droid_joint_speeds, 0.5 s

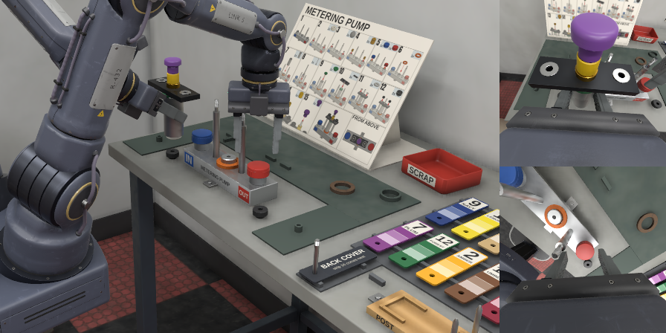R joints -16 18 -18 95 -15 68 -41, 451 -261 103, 0 1 -100, 71 -70 -1, 59. L joints -59 28 0 121 90 -48 -63, 407 -69 125, 81 -11 -57, -13 -99 0, 40. Torso joints 435. Base. Camera -420 -1111 620, 64 64 -42, 71 -70 3

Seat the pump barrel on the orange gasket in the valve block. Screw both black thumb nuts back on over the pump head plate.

[0.38, -0.28, -0.07, 0.27, 0.28, -0.39, -0.53, 0.58, -0.14, 0.43, 0.05, -0.55, 0.22, -0.13, -0.15, 0.74, -0.001, 0.000, 0.000, 0.000]
